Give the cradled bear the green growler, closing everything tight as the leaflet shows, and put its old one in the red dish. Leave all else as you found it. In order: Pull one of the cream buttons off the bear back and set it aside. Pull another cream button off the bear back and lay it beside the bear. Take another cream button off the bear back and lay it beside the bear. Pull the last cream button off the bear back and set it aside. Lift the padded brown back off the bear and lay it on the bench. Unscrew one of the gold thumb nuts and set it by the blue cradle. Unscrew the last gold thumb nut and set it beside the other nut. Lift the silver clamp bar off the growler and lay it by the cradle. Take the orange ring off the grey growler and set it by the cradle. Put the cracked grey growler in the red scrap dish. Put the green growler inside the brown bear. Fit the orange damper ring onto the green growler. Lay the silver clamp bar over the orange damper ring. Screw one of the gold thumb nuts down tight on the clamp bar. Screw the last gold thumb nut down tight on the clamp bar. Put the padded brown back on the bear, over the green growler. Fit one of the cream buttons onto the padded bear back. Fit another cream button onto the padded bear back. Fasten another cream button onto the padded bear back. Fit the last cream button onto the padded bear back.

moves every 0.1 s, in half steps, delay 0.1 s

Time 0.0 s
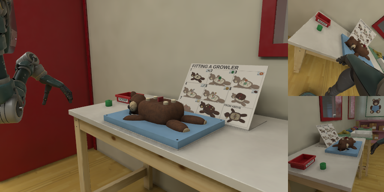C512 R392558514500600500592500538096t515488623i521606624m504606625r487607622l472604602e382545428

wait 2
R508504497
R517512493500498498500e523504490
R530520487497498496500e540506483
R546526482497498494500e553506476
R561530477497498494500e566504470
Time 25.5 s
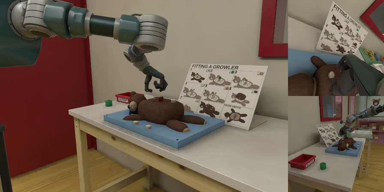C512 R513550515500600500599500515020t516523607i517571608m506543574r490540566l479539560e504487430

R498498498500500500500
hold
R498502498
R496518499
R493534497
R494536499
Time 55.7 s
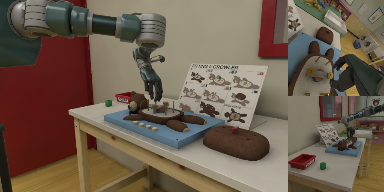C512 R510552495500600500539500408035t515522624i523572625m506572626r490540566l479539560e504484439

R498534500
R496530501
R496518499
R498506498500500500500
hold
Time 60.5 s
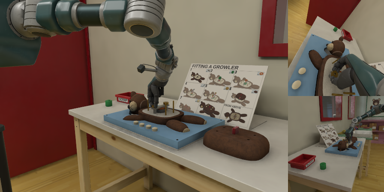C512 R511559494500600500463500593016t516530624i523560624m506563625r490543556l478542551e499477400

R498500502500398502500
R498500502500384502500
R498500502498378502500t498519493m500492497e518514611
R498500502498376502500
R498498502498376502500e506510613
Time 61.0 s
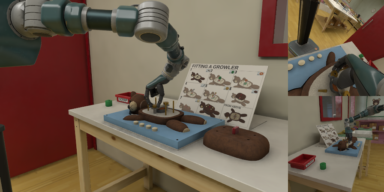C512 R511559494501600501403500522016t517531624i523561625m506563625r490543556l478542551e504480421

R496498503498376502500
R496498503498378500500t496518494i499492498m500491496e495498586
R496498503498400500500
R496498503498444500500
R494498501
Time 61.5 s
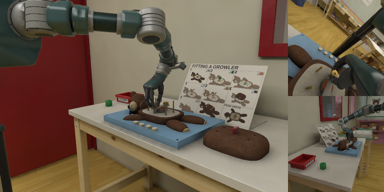C512 R511559495500600501428500431016t516531624i524562625m506564625r490543556l478542551e504480442

hold
hold
R494498501498504498500t498510497i499496499m500494498
R494498501498506498500t500501500i500499500m500499500
R494498501498508500500t500499500i500501500m500501500
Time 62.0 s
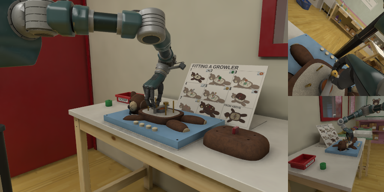C512 R511559495500600500429500430017t516531624i524562625m507564625r490543556l478542551e504480443

R496498501500514500500t500499500i500502500m500502500
R496500501500530498500t500498500i500502500m500502500
R496500499500550498500t500498500i500502500m500502500
R496500499500580498500t499494500i499507500m500505500r500499502l500499501e502500457
R498498498500606498500i499508499r500498506l500499503
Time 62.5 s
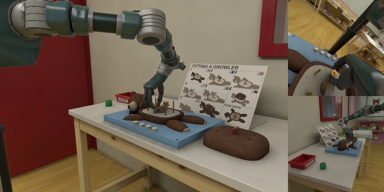C512 R510559495500600500412500453024t516528624i525566626m507567626r490543556l478542551e504481441

R495498497500618500500t499496500i499505500r500499505
R495500497500620500500l501498505
R496498499500622498500t500499500r500500502l501499503e489488394
R494498499500622498500r500500502l500500503
R494496499502612500500r500500502l500500502
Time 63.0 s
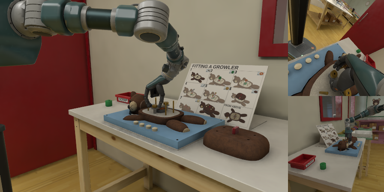C512 R511559495500600499416501554034t515523624i523572626m507571626r490541562l478539556e504480418

R496498499502602500500r500500502l501499502
R496500499500590498500r500500502l501500502
R494500501500574498500l501500501
R494498501502562498500r500499501l500500501
R496498501502556498500
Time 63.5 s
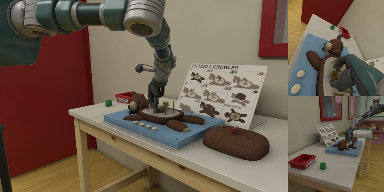C512 R511559495500600499482501598034t515523624i523572626m507571626r490541565l479539559e499476400

R496498499500556500500r500499501
R496498499500556500500
R496498501500556498500
R498498500500556498500
R498498500500558498500
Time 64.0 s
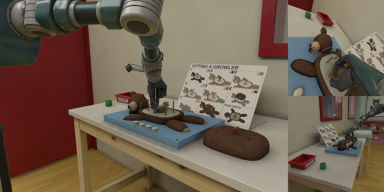C512 R510559495500600500531500595034t515523624i523572626m507571626r490540566l478539560e497476396

R498498500500566498500
R498498502502578498500
R498498502502588498500e521508549
R500498500500602498500
R502496500498614498500
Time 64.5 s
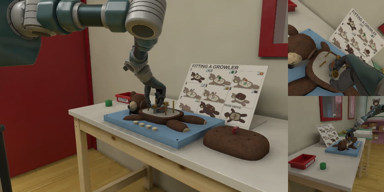C512 R510559495500600501584500554034t515523624i523572626m507571626r490540566l478539560e500478402

R498500498498620498500e523518608
R498498498498622498500
R500496500498622498500
R498500498496622499500e500524593
R496500499496622501500
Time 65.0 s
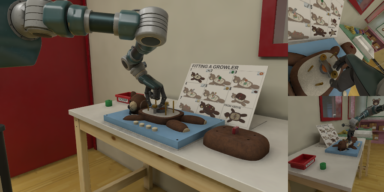C512 R511559495500600501587500451034t515522624i523572626m507571626r490540566l478539560e505482428

R496498499498614500500
R496498499498574500500
hold
hold
R498498498500500500500
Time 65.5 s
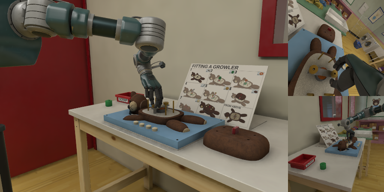C512 R510559495500600500539500408034t515522624i523572626m507571626r490540566l478539560e504487440

Rt500502500i500496500m500497500
Rt500504500i500494500m500494500
Rt500504500i500494500
Rt500504500i500494500m500494500
Rt500504500i500494500m500494500
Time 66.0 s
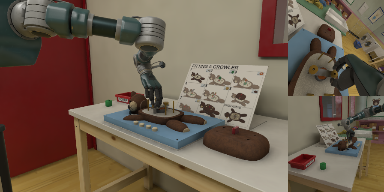C512 R510559495500600500539500408025t515526624i523566626m507566626r490540566l478539560e504487440

Ri500494499m500499499
R496500501t500499500i500498499m500498499
Rt500507498i500496498m499495498r500500499l500500499
Rt501513496i499493498m499491497r500500497l501500497
Rt501515496i499491498m499490497
R496498501500496500500t501516495i498490497m500490496r500500497l501501497
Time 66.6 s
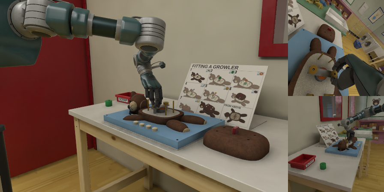C512 R510559495500600500539500408018t515529624i524562625m506563625r490540564l479539558e504487440

R496498499500472500500t502517495i498489497m500490496r500500497l501501497e503490491
R496498499500444500500
R496498499502412502500t501517495r500500497l500500498
R496498499500392502500t500514496i498492497m500492497l500500498e505478436
R494498499500382502500t500516495i498491496m500491496r500501497l500500498
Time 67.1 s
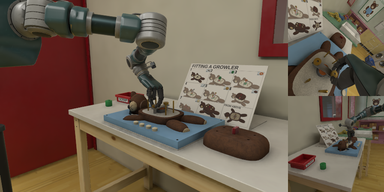C512 R510559495500600500577500437017t516530624i524561626m506562625r490540560l479540554e504485435

R494500499500378502500t500517494i498490496l500501498
R494500499502378502500r500501498
R494498499502378502500t499517495r500501498l500501499
R494500499502382502500
R492500499502386502500
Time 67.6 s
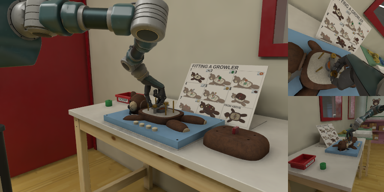C512 R511559495500600499592501539017t516530624i524561625m506562625r490541557l478541552e502479411

R494500499502404502500m500490496r500502499l500501499
R494500499502424502500
R494500499500434502500
R494502499500438502500
R494502499500440502500
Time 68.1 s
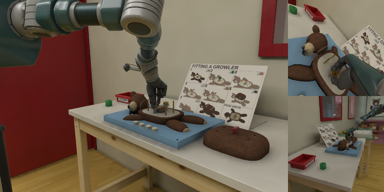C512 R510559495500600499539501592017t514530624i524560625m506563625r490543556l478542551e497476396

R494502499500444502500
R494502499501444504500t503518494i498492497
R496500499501444504500
R496502499500442502500
R494502499500434502500
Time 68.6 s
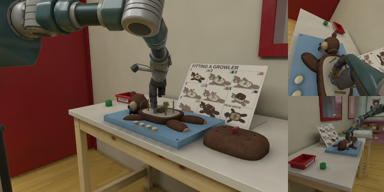C512 R511558495500600500489500599017t515529624i524560625m506562625r490543556l478542550e498476397

R494500499500428502500e518502544
R494500501501420504500
R496500501500402502500
R496500499500386502500e523514595
R498500498498378502500
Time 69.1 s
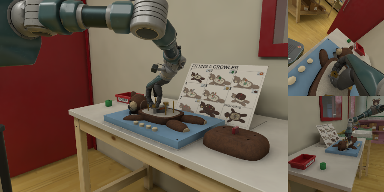C512 R510559495501600501424500565017t516529624i523560625m506561625r490543556l478542550e502478409

R498498500498376502500t500519494i499492498m500493497e512510612
R498498500498378502500
R498498500498378502500e500506602
R498498500498378500500
R498498500498392500500e494494566
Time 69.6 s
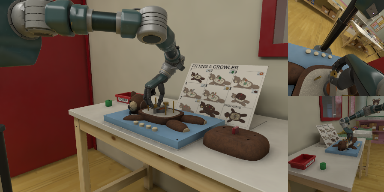C512 R510559495500600501408500461017t517529624i524561625m506562625r490543556l478542550e505480435

R496498501498436500500
hold
Rt497518495
hold
Rt498512497i498494498m500495498
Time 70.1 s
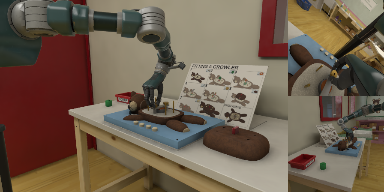C512 R510559495500600500430500429017t517530624i524561625m506562625r490543556l478542550e504479444

R496498501500502500500t500503499i500499499m500499499
R496498501500506500500t501499500i500501500m500501500
R496500499500510498500t500499500i500501500m500501500
R498500498500518498500t500498500i500502500m500502500
R498498498500532498500t500498500i500502500m500503500
